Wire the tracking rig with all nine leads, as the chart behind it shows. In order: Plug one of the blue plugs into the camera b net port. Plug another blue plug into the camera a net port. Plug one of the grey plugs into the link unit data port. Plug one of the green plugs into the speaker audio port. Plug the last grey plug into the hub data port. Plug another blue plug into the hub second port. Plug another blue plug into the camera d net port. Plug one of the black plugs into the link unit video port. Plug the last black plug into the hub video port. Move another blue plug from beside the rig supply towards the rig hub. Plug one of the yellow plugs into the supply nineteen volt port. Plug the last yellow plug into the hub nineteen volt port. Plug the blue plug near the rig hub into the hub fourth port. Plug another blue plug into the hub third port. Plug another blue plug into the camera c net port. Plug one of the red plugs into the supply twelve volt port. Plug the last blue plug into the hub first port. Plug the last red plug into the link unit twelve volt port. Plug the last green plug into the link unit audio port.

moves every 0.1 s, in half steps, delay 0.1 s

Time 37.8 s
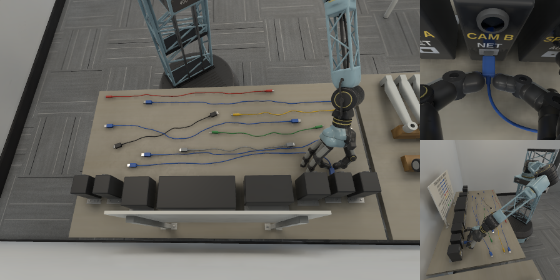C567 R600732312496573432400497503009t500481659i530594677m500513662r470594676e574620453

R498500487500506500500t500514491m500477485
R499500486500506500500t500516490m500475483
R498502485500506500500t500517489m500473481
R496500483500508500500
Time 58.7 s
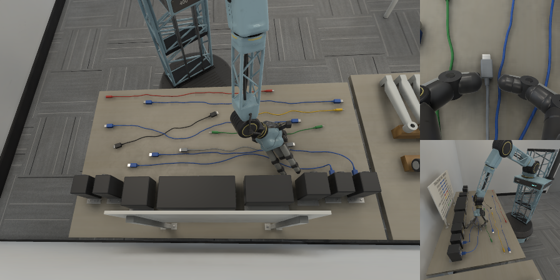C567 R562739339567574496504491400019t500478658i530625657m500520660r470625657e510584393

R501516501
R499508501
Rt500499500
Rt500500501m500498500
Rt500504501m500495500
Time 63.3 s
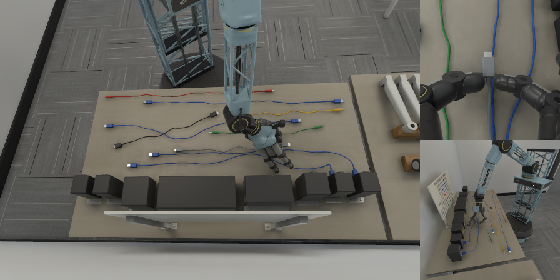C567 R554731336566574487490491401009t500482658i530594677m500514661r470600674e505576395

R462476485500556500500t500511494m500484490r500495502e513460528
R462484488500556500500t500512493m500481489e530470532
R464490489500556500500t500514491m500478486e546480536
R461494490500556503500t500516490m500476484
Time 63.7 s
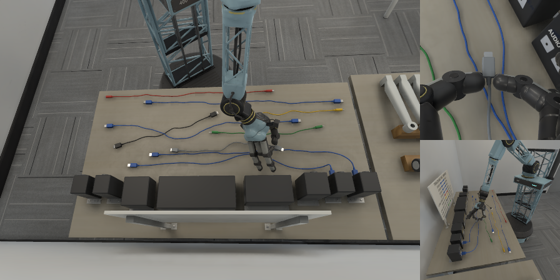C567 R544726332554574459447492416009t500482658i530594677m500514661r470595676e509567402

R460494488499558501500
R460496488499558501500
R461498484499558501500e578506548
R463500481499560501500
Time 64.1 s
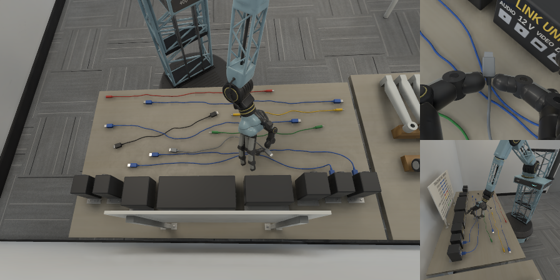C567 R536725329536574443420493441009t500482659i530594677m500514661r470595676e517565408

R463500478499560501500
R463500472499558501500
R463502470497556503500
R473514468497546503500
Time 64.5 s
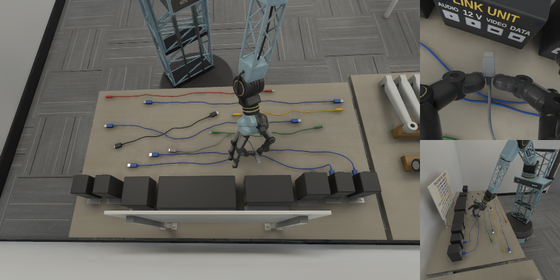C567 R526725324509574434402494480009t500482659i530594677m500514661r470595676e532568417

R485524465499534501500e571566531
R493528469499520501500e548556516
R499524477e526542501
R499514483t500515491m500478486r500499500e513526498
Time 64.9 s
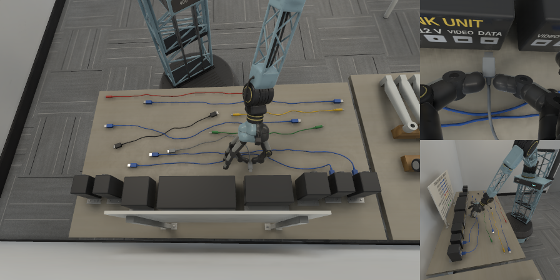C567 R522729318491574434400494506009t500482659i530594677m500514661r470595676e544579422

R502504486t500511493i500498500m500483490r500497501e504512498
R500500492t500508495i500497501m500488494r500496502
Ri500499500r500499501
Ri500501500r500501500
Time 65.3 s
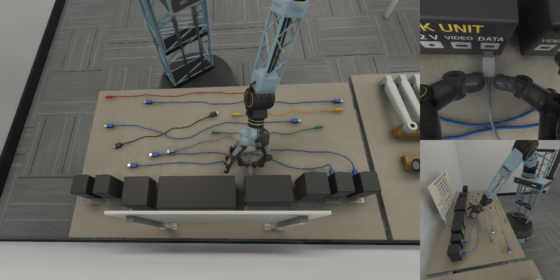C567 R522731315490574433400493507009t500482659i530592677m500514661r470592677e545582421

Ri500502499
hold
R498502496500500497500
R497502492500502492500
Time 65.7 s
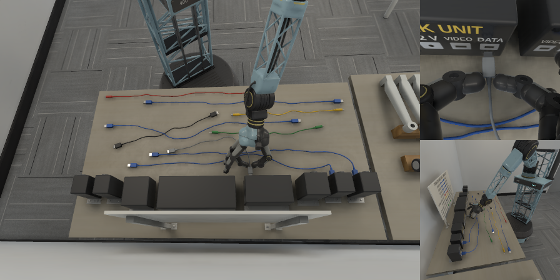C567 R522731315490574433400493507009t500482658i530593677m500514661r470593677e545582421

R495500490
R498500493i500501500m500487493r500502499
R502500494m500488493
R498500493
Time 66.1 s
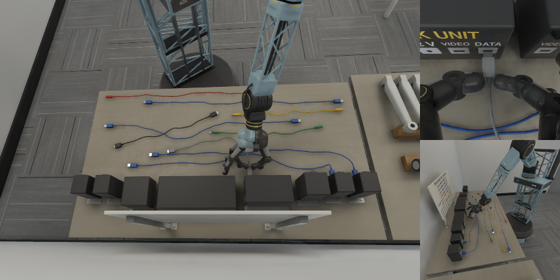C567 R521731313492574433400497508009t500482658i530594676m500514661r470593677e541581417

R497500495
R498500493t500509495m500486492
R500500492t500510494m500483490
R499498489t500511494m500480488
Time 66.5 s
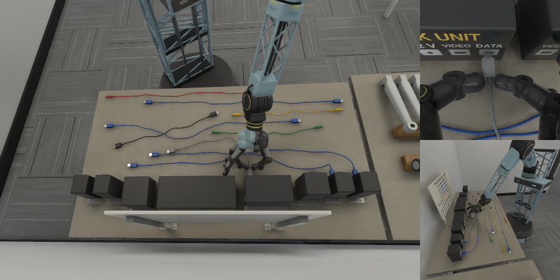C567 R521731312493574433400497507009t500482658i530595676m500515661r470595676e541582417

R499498486499502499500t500512493m500478486
R501500484499504499500t500514492m500476484
R500502482500506500500m500474483
R500502479500506500500
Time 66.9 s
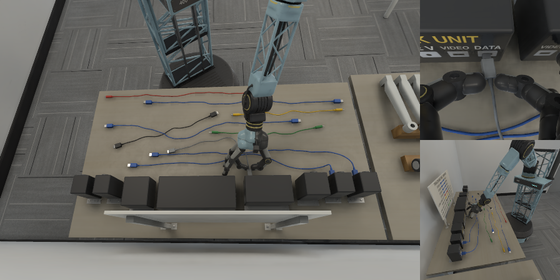C567 R521731312492574433400497509010t500483657i530595676m500516661r470595676e541582417

R500502476500508500500
R500502473500508500500
R501502474499506499500
R503504476499504499500
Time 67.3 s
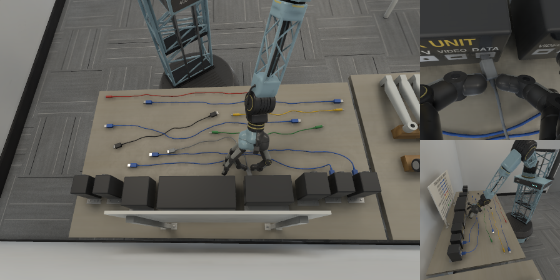C567 R521731311488574434401497514010t500485654i530595676m500518661r470595676e544584419

R503504481
R506502490500496500500
R509500492t500507499m500473484
Ri500501499r500501499
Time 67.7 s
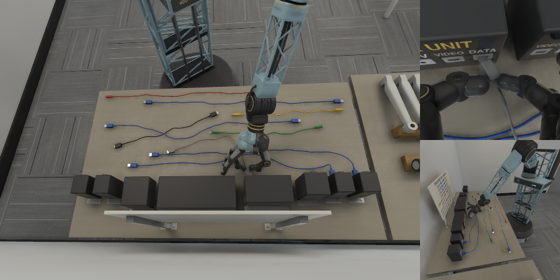C567 R520731311487574434401497516009t500487653i530595676m500519662r470595676e545585420

Rt500508498i500502499m500472483r500502499
hold
Rt500509496i500501500m500471481r500501500
R507502498
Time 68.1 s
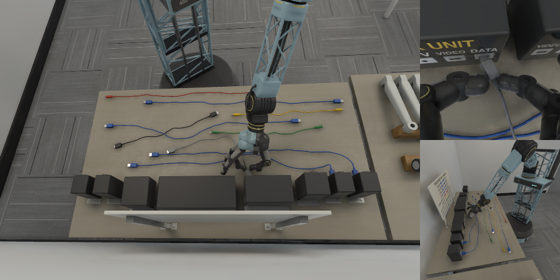C567 R520731311488574434401497515009t500487654i530597675m500519663r470596675e545585420

R506502508i500498501m500470481r500498501
R506512524500504500500
R505520534500510500500t500507497i500497501m500474483r500497501
R508526534500512500500t500505499i500497501m500479487r500497501
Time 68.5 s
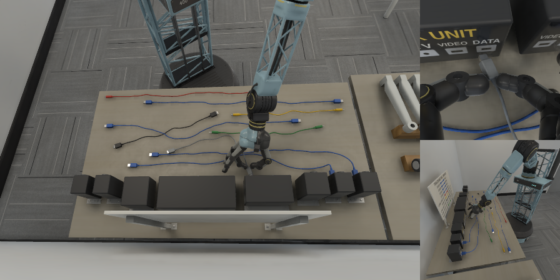C567 R522734315486574434402497518008t500487654i530595676m500518664r470595676e549587423

R507528525500512500500t500506498i500498500m500477485r500498501
R504532520t500508497i500501500m500475483r500497501
R504534514500508497500t500510495m500473481r500496502
R499530510t500512494m500470479
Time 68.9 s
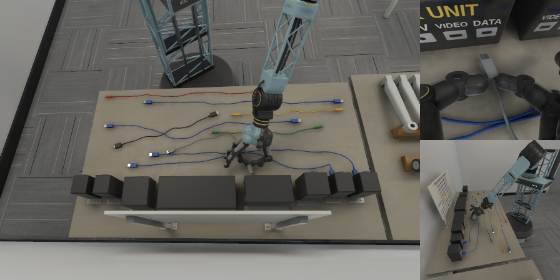C567 R523736318480574435403493521008t500486655i530594677m500517664r470600674e556592429

hold
hold
hold
Rt500511495i500502499m500473482r500496502
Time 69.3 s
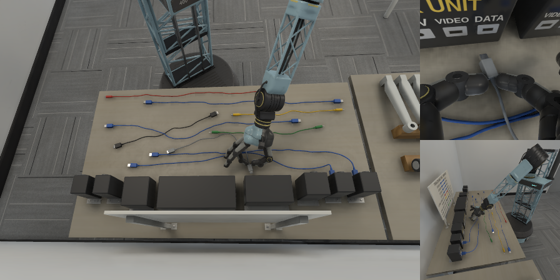C567 R523737318478574436403490522008t500486655i530595677m500517664r470601673e560596433

Rt500504498i500513493m500483487r500507496
Rt500495501i500522487m500497494r500512493
Rt500491503m500503496r500515491
Rt500491503i500516489m500505497r500513491
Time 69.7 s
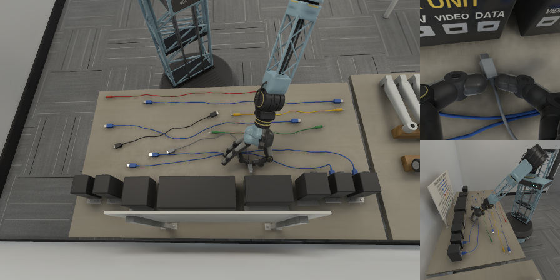C567 R523738319478574436403491522010t500483656i530610668m500516661r470610668e560597433

Ri500511491r500509493
Rt500498500i500508493m500503500r500510491
Rr500509492
hold
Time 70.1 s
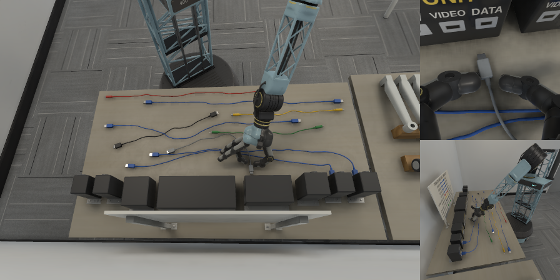C567 R523739319479574436403494524021t500477658i530623658m500521660r470624657e558596431

Rm500499500r500505496
Rr500504497
R499502501498500496500r500501499
hold
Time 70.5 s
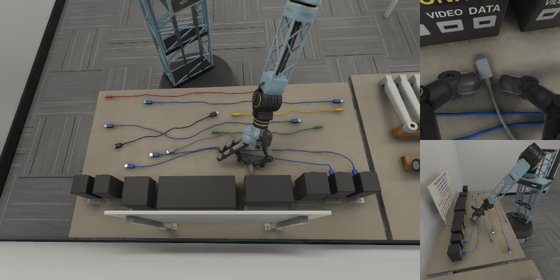C567 R523739319481574435403496524020t500477658i530625657m500520660r470630652e557595429

Rr500499501
Rr500498502
R497506500499494499500r500497503
R496514502497482497500r500496504
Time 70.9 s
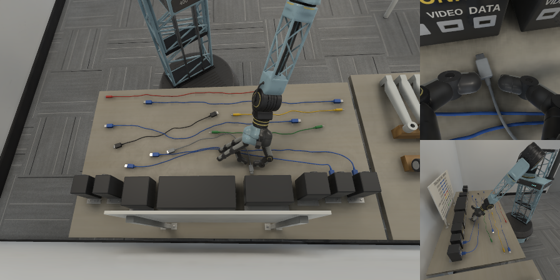C567 R523739319481574435403496524020t500477658i530625657m500520660r470630652e556594429

R497518500498472496500r500495505
R501522501497468495500r500494506e425472425
R503524503497472492500t500503500m500497500r500492508e437486436
R502522504498482493500t500504501m500495500e456494456
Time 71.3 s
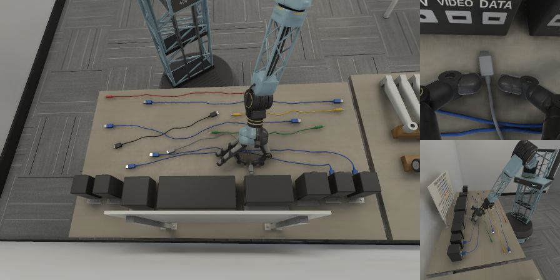C567 R523741320494573432400495504017t500479656i530625657m500520660r470635647e546589419

Rr500490510e468502466
Rt500502502m500495500
Rt500502502m500495500
Rt500503501m500495500
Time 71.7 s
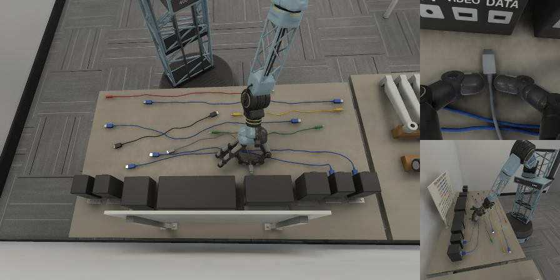C567 R523740320495573432400495502009t500481657i530625657m500514660r470634647e545588417

Rt500503501m500495500
Rt500503501m500495500
Rt500501500m500497498
Rt500507497i500495504m500488493
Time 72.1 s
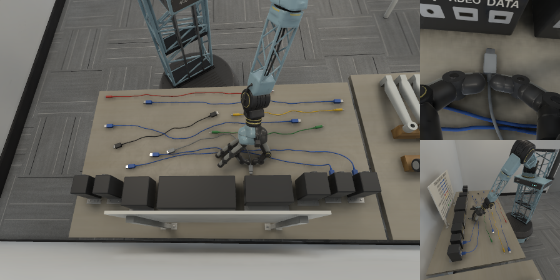C567 R523740320495573432400495501003t500482657i530625657m500509660r470634648e544588417

Rt500512494i500493506m500482488
Rt500514494i500493506m500480487
Ri500492506
Rt500514493i500492506m500479486
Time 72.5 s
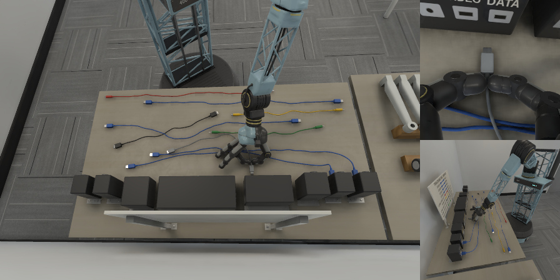C567 R523741320495573432400494501000t500484656i530618662m500507659r470633648e545588418

Rt500514493i500492506
Ri500492505
Ri500492505
R497520497i500492505
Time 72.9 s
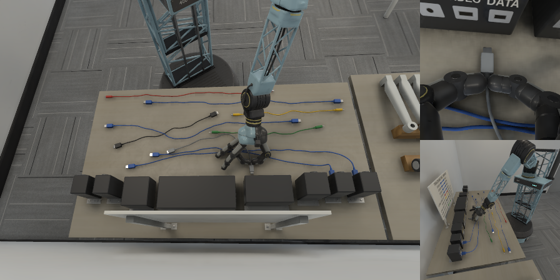C567 R523740320495573432400494501000t500484656i530607670m500507659r470633648e545588418

Ri500492505
hold
hold
Rt500508496i500499500m500488492r500496505
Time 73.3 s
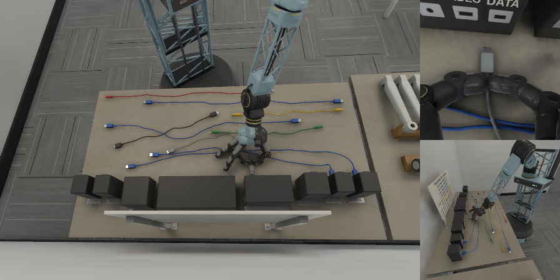C567 R523740320495573432400494501000t500484657i530599675m500507659r470633648e545588418

Rt500501500i500502499m500499500r500500501
Rt500499500m500501500
Ri500503499
Rt500498500m500501500
Rt500498501m500502500
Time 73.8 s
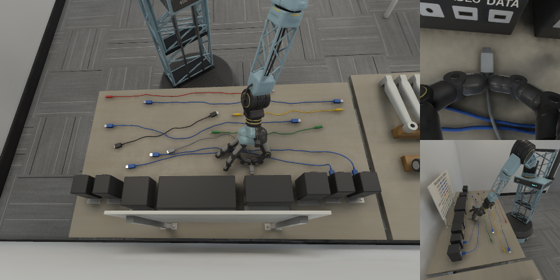C567 R523741320495573432400494501000t500484656i530602674m500507659r470633648e545588418

Rt500494501m500505500
Rt500489503i500510494m500512501r500495505
Rt500487503i500511493r500494506
Rt500487505i500510493m500508501r500493507
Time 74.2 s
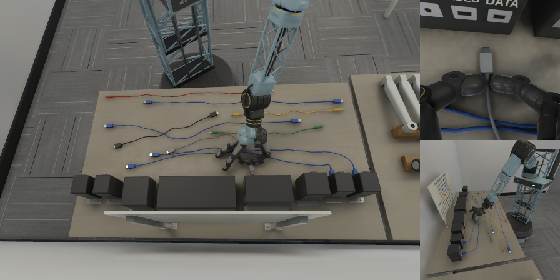C567 R523741320494573432400493502012t500480655i530608670m500515659r470633649e545588418

R501518499t500488505i500512490r500489511
Ri500511491r500488512
R503520497498502490500t500490505i500511491r500486513
R505522494500510492500t500491506r500488512
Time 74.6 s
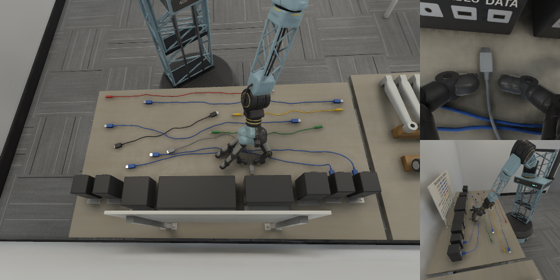C567 R523741320495573432400494501022t500475655i530616665m500520660r470633649e545588418

R507524493498514490500r500487512
R507528495t500493506i500503497r500485513
Rt500494506r500484514
Rt500494507r500483515
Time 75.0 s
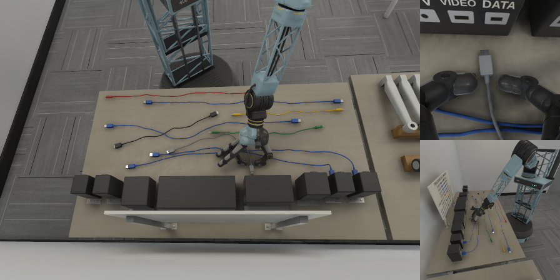C567 R523740319491574433400494507024t500473656i530623658m500520660r470632649e547589420

Ri500503497r500482516
R507530498497504492500t500495507r500481516
Rr500480517
R504530498t500494507r500479518
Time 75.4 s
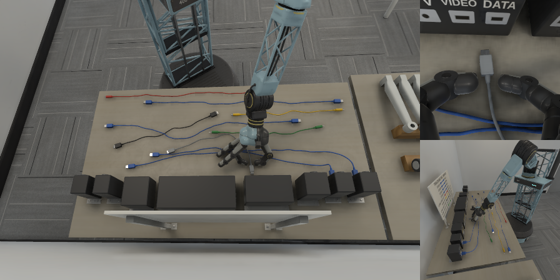C567 R523740319491574433400494507023t500474657i530622660m500520660r470631650e547589420

R501528499497502492500r500478518
R500522500497496492500r500477519
R500520500497494492500t500494506r500476520
R503522497t500495505r500475520
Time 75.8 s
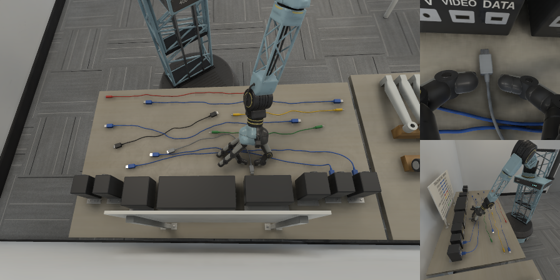C567 R523740320492574433400494505024t500473659i530622660m500520660r470629652e546588419

R504524496r500474520
R504528493t500496504r500472521
Rt500503500i500503497m500497500r500489510
R502528494t500505499m500495500r500494505
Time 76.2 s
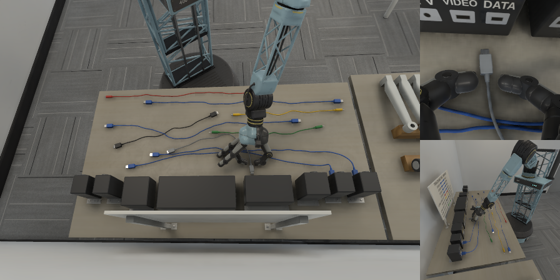C567 R523740320492574433400494505024t500473660i530622660m500520660r470628654e546588419

Rt500505499m500495500r500496504
Rt500504500i500503497m500495500
Rm500495500
Rt500503501m500495500
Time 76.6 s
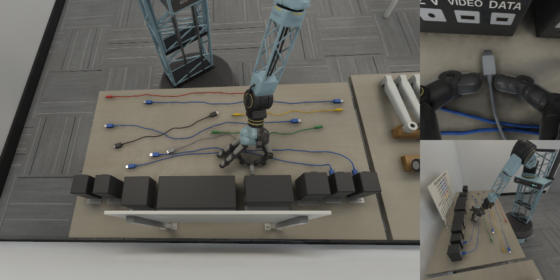C567 R525740319493574433400495504012t500478657i530621660m500514660r470633648e546588419

Rt500503501m500495500
Rt500501501m500498500
Rt500504499i500502498m500492495r500491510
Rt500510496i500499501m500484489
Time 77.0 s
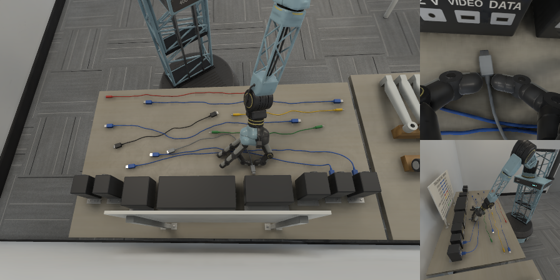C567 R524740319493574433400495504010t500479657i530621661m500512661r470633648e546588419

Rt500514493i500495504m500477483
Ri500493505r500490510
Rt500516492i500492506m500475483
Ri500492505r500490510
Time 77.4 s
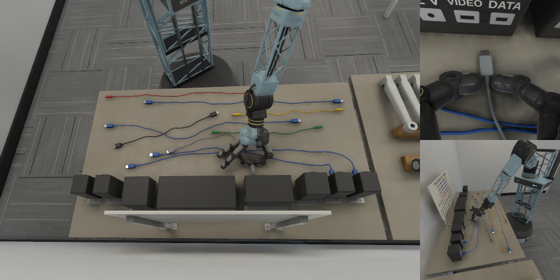C567 R524740319493574433400495505010t500479657i530614666m500511661r470632649e546588419

Ri500492505r500489511
Ri500493504r500489511
R494522498i500493504
R496522499497498492500i500493504
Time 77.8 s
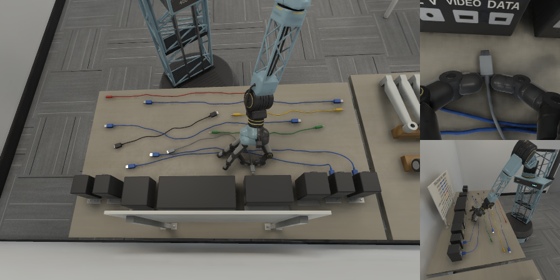C567 R524740319492574433400494505009t500479657i530605671m500511661r470631650e547589419

hold
Ri500496502r500490510
hold
R497520497
R496518499i500498501
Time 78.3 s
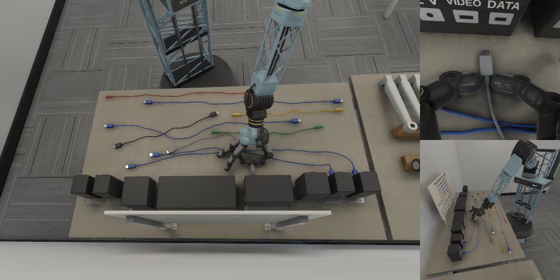C567 R524740319492574433400494505009t500479657i530598675m500511661r470631650e547589419

R496512499
R496506499
R497496497
R497486497
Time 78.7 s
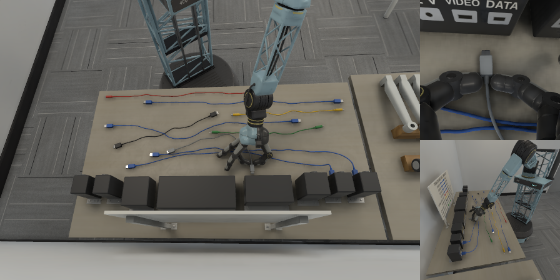C567 R524740320492574433400494505009t500479658i530597676m500511661r470630652e546588419

R493472502497498489500i500499500r500490509
R484454509496500486500r500490508e452442484
R481456507496502486500t500517490i500499500m500477484r500491507e452446484
R484486494497502489500t500515491i500498501m500479486r500492506
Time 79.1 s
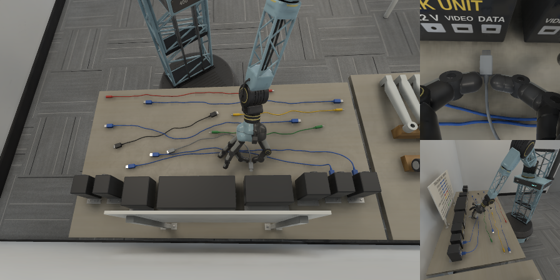C567 R521732321497573431400501505009t500478659i530596676m500510660r470617663e541580418

R492512482498500493500t500517490m500477484r500492505
R495518482i500499500r500492505
R499512489t500514491i500498500m500481487r500492505
R498508490t500511493i500498501m500485491r500492505
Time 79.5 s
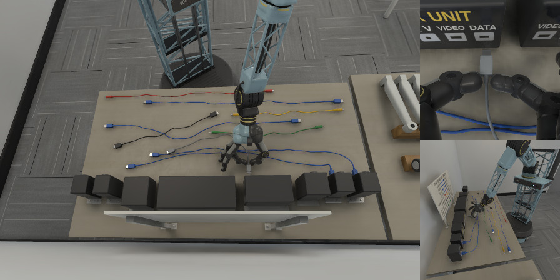C567 R520733318499572431400505506009t500478659i530594677m500511661r470609669e535578413

R499506489t500512493i500499500m500483490
Rt500514492i500501500m500481488
R503504497498498496500t500515491m500479486r500492505
R501504499t500517489m500477484r500492505
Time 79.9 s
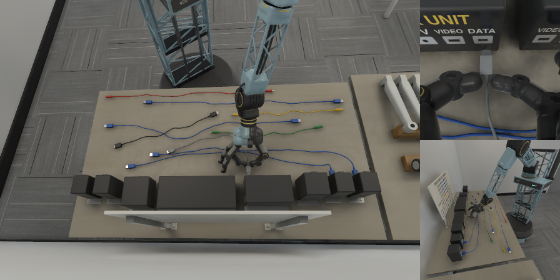C567 R519733316498572431400503506009t500478659i530593677m500511661r470608669e535580413

hold
R503502497500498497500
R505498494503498500500r500493504
R505492491503498503500
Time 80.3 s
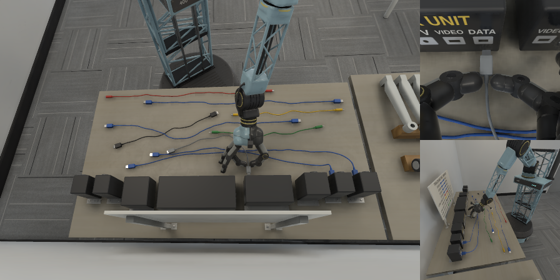C567 R519733316498573431400503506009t500479659i530594677m500511661r470606671e535579412

R504490493504496504500
R501490493t500514491i500499500m500481488r500496502
R500494494501500501500t500511493i500497501m500486492r500495502
Rt500509495i500498501m500489494
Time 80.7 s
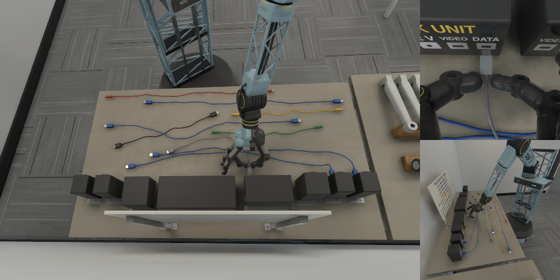C567 R520731314498575433400500504009t500479659i530593677m500511661r470600674e534578413

Ri500500501r500497501
Ri500501499r500497501
hold
hold
